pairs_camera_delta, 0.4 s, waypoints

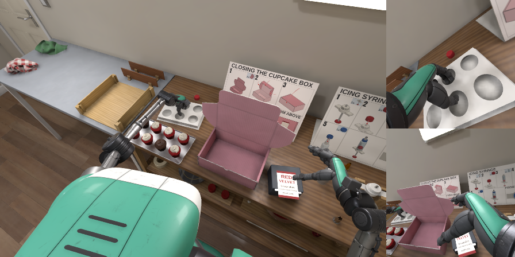R 351 108 660, -54 -6 84, 61 -72 34, 96, tips 15 -12 123, 21 106 124, 4 106 125, -13 107 122, -28 104 102. L -62 -103 1206, 8 62 78, -35 75 -56, 39, tips 15 -20 124, 24 -73 126, 6 -74 125, -10 -40 66, -21 -39 60. Base. Camera 913, -7 -61 -79

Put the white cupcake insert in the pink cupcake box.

R: position x=+0 y=+0 z=+0 | L: position x=+0 y=+1 z=+2 rotation rx=+0.0 ry=+0.0 rz=+0.0 grip=-33 thumb thumb_x=+0 thumb_y=-11 thumb_z=+0 index index_x=+0 index_y=+12 index_z=+0 middle middle_x=+0 middle_y=+10 middle_z=+0 ring ring_x=+0 ring_y=+0 ring_z=+0 little little_x=+0 little_y=+0 little_z=+0 | base forward=+0 left=+0 turn_left=+0.0
